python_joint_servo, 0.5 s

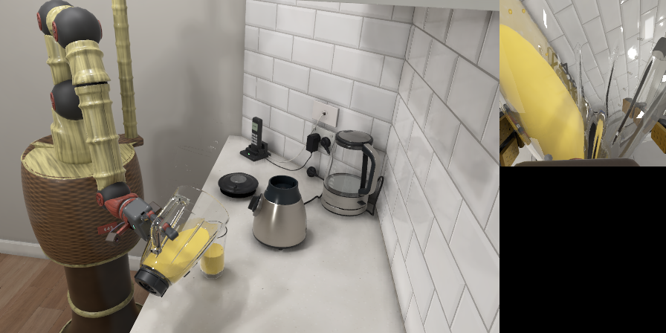R joints 4 -10 87 84 -16 -67 -64, 663 22 181, 98 17 -10, 15 -34 93, 122. Torso joints 341. Camera 1324 -315 763, -71 55 -45, 60 80 4
arm.servo_j([0.075, -0.172, 1.525, 1.473, -0.271, -1.172, -1.118])
arm.gripper.move(0.122)
torso.move(0.341)

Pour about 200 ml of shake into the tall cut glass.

arm.servo_j([0.066, -0.206, 1.520, 1.496, -0.254, -1.167, -1.197])
arm.gripper.move(0.112)
